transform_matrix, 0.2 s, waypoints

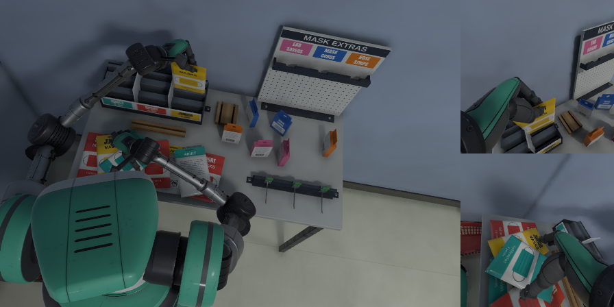R 390 91 880, -2 3 -100, 63 78 2, 96, tips 15 -18 120, 21 107 123, 4 112 122, -13 113 119, -28 109 98. L 624 -87 1112, 9 -47 -88, -98 12 -16, 0, tips 15 -38 125, 21 -50 125, 4 -50 124, -12 -49 122, -28 -49 109. Base. Camera -65 -170 2043, 41 -7 -91, 12 -98 13
right matrix: -0.777 0.629 -0.016 0.390 0.628 0.777 0.033 0.091 0.034 0.016 -0.999 0.880; gripper: 0.096; thumb: 0.015 -0.018 0.120; index: 0.021 0.107 0.123; middle: 0.004 0.112 0.122; ring: -0.013 0.113 0.119; little: -0.028 0.109 0.098
left matrix: -0.186 -0.979 0.086 0.624 -0.873 0.124 -0.473 -0.087 0.452 -0.163 -0.877 1.112; gripper: 0.000; thumb: 0.015 -0.038 0.125; index: 0.021 -0.050 0.125; middle: 0.004 -0.050 0.124; ring: -0.012 -0.049 0.122; little: -0.028 -0.049 0.109
base: 0.000 0.000 0.000

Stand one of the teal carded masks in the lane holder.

right matrix: -0.772 0.635 -0.032 0.389 0.633 0.773 0.045 0.091 0.054 0.014 -0.998 0.869; index: 0.021 0.112 0.121; ring: -0.013 0.112 0.119
left gripper: 0.001; thumb: 0.017 -0.062 0.115; index: 0.020 -0.040 0.121; middle: 0.004 -0.048 0.123; ring: -0.012 -0.046 0.121; little: -0.028 -0.050 0.109
